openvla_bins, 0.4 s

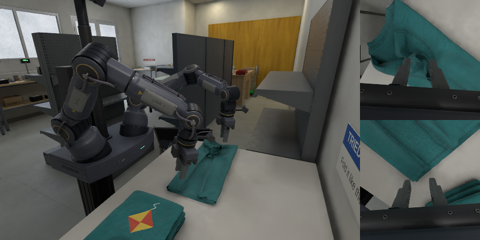R 2 187 702, -16 89 42, 37 45 -81, 33. L 216 85 951, -2 90 44, 9 44 -90, 34. Base. Camera 1302, -3 -94 -33

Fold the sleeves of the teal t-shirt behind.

128 128 128 128 128 128 76 122 132 137 117 172 141 79 128 128 128
